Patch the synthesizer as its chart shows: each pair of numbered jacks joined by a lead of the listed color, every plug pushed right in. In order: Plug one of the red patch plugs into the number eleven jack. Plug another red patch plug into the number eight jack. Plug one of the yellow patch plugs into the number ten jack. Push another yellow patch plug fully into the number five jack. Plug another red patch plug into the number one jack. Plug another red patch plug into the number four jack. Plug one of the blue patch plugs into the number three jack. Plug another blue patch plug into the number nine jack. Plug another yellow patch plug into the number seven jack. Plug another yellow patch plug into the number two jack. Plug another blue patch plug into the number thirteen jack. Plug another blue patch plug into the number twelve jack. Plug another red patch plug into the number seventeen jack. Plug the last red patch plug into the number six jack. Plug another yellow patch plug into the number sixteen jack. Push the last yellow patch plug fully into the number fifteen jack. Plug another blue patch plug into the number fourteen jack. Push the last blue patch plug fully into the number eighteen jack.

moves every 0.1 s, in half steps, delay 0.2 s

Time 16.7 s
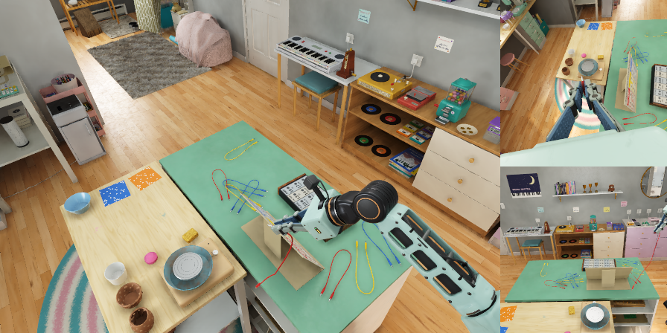C543 R511670378437571533546500589008e610660298

B477459529
B477459530
B477459530
B477459529
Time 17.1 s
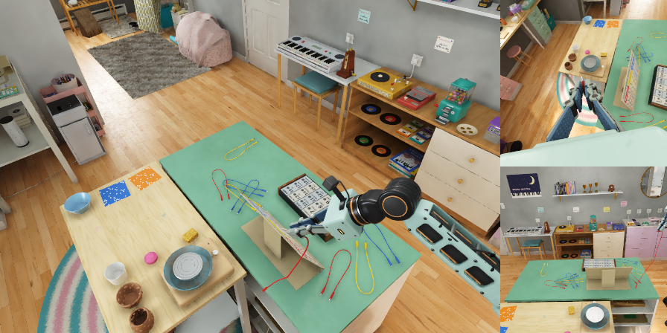C543 R520670376435571528539500592008e623660302

B477458530
B477458530
B477458530
B477458530
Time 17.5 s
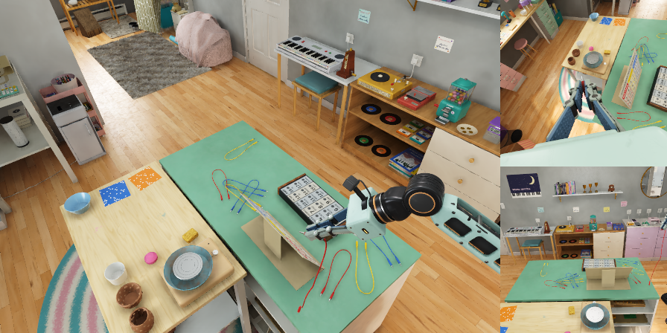C543 R531670374433571522531500595008e640660310

B477458530
B476457531
B476457531
B477458530
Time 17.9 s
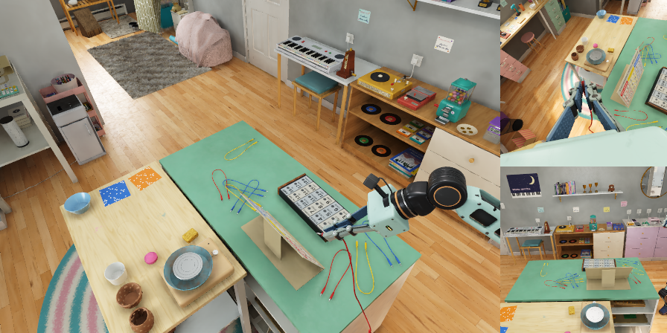C543 R541670373431571516522500598008e656660320

B476458531
B476457531
B477458530
B477458530
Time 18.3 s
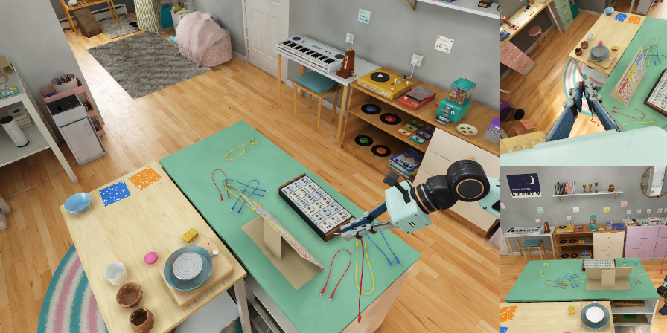C543 R554670374430571508511500599008e675660334

B477459530
B477459530
B477458530
B477459529
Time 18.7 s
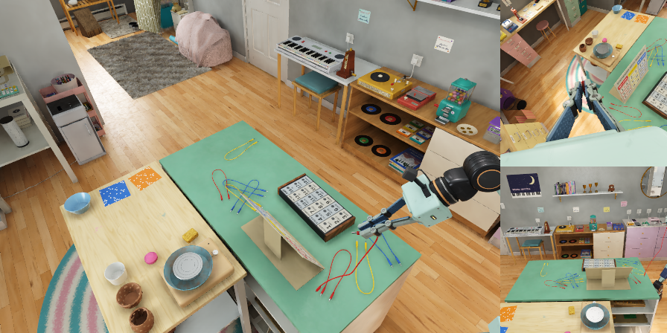C543 R563670375429571502503500600008e686660343

B477460529
B478460529
B478460529
B478460529
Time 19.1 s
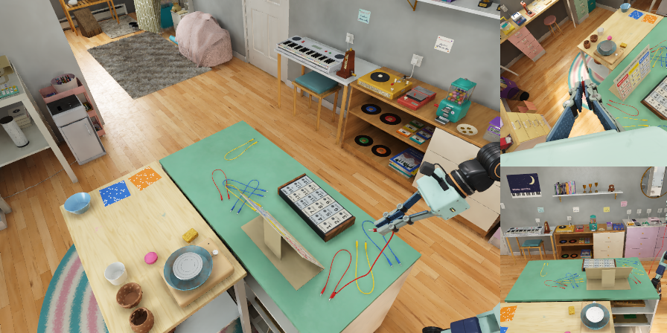C543 R574670377429571496494500600008e699660357

B478461528
B478461528
B478461528
B479462528
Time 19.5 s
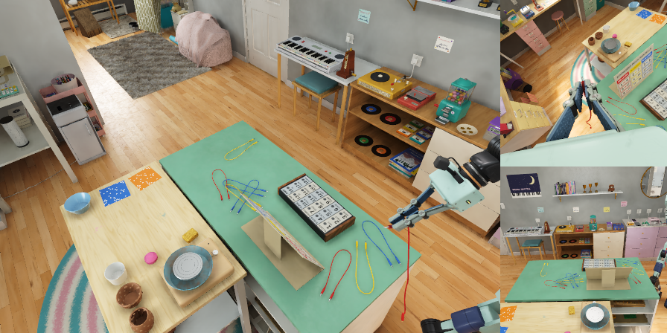C543 R584670380430571490486500599008e710660371

B479462527
B480463526
B479463526
B480465526
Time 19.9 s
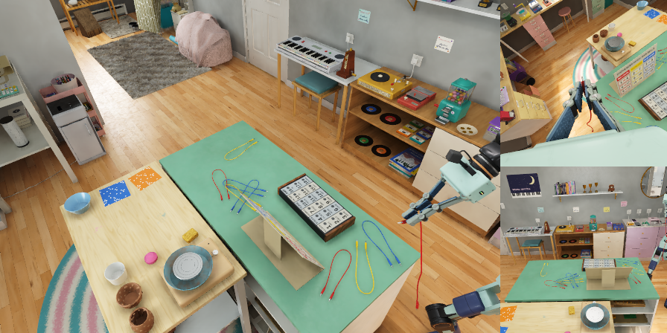C543 R593670384431571484477500597008e720660385

B481466525
B481467524
B481466524
B482468524
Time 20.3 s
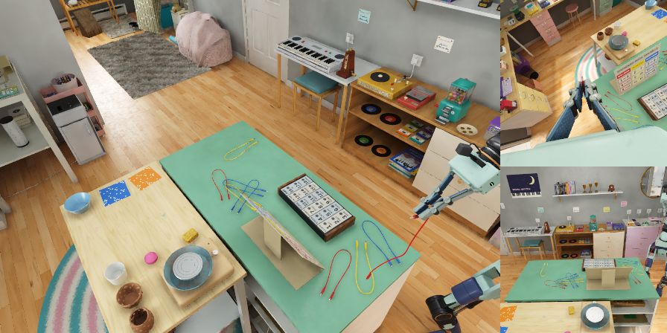C543 R602670388432570479470500595008e727660399

B482468524
B482469523
B483469522
B483470521
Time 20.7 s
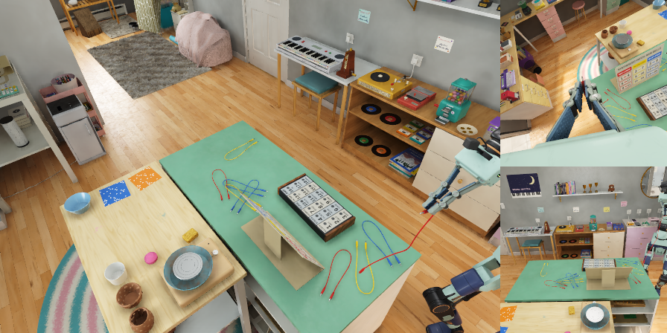C543 R609670392434571474463500593008e734660413

B484471520
B484473520
B485474520
B485474519
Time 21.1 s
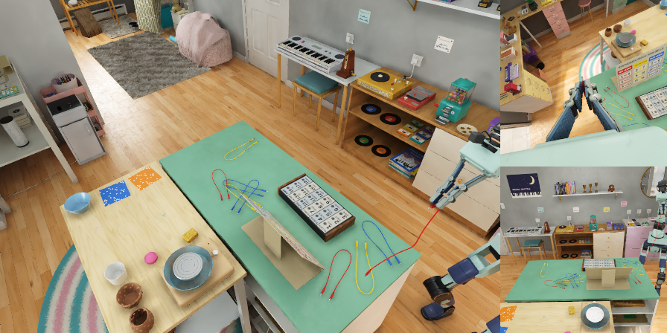C543 R615670397436571470457500590008e738660425

B486475517
B486476517
B487477517
B488478516
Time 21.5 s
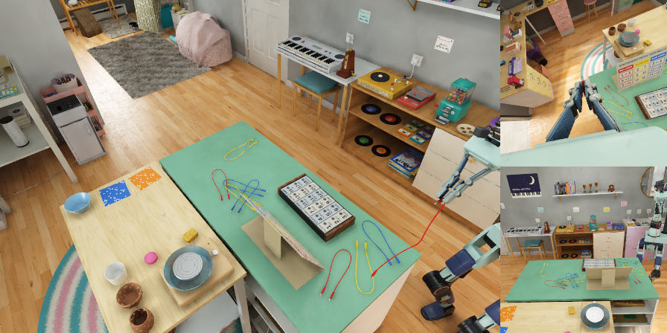C543 R621670401438571466452500588008e742660436

B488479515
B489481514
B489482514
B490483512
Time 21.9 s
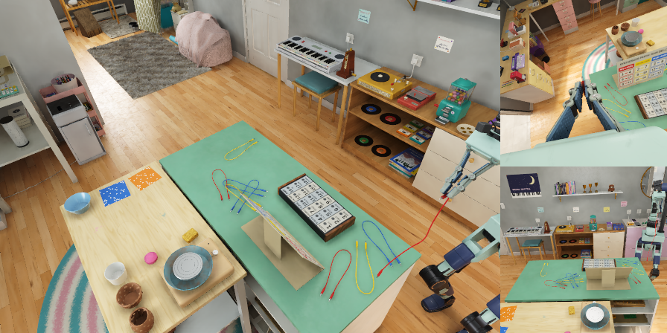C543 R625670405440571463447500585008e745660448

B490483512
B491484511
B492486510
B493488509
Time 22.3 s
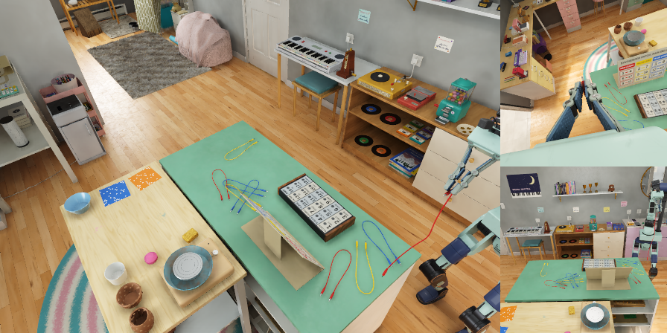C543 R629670408441571460444500583008e746660456

B493488509
B494489508
B495491507
B495492506
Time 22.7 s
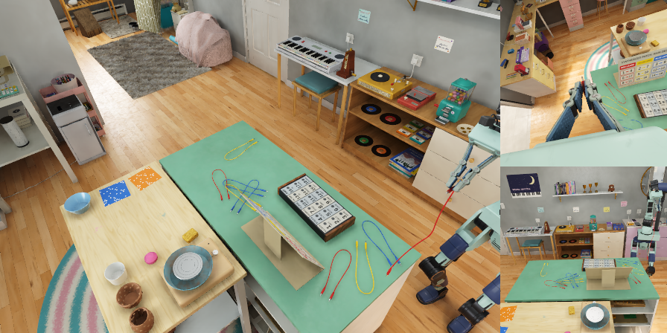C543 R631670410442571459442500582008e747660460

B496493505
B496494504
B497495504
B498496503
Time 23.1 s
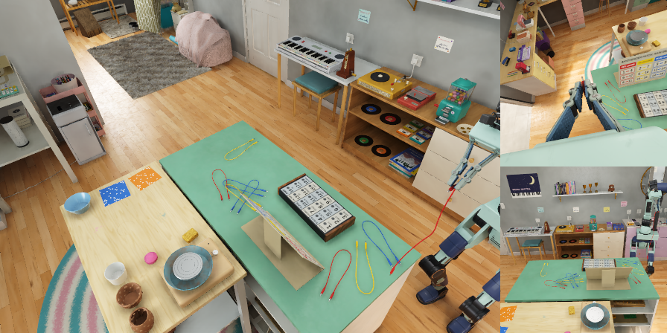C543 R632670412443571458441500580008e748660464

B499497502
hold
hold
B500499500
